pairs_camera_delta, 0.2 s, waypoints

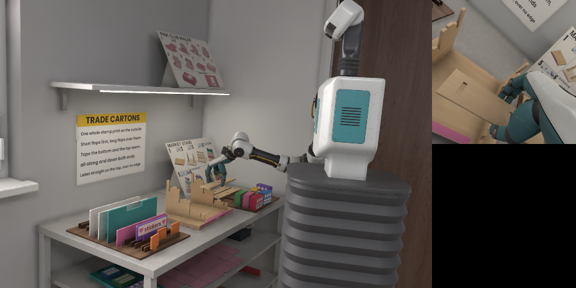R -1 171 1765, -4 98 17, -86 -12 50, 41, tips 15 15 124, 24 71 125, 6 72 125, -10 42 56, -22 42 51. Base. Camera 575, 6 -99 -15

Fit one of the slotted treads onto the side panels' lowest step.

position x=-24 y=+18 z=-47 rotation rx=+0.4 ry=+0.3 rz=-0.2 grip=-15 thumb thumb_x=+2 thumb_y=+22 thumb_z=-4 index index_x=-1 index_y=-12 index_z=-3 middle middle_x=-1 middle_y=-9 middle_z=-3 ring ring_x=+0 ring_y=+0 ring_z=+0 little little_x=+0 little_y=+0 little_z=+0 | base forward=+0 left=+0 turn_left=+0.0
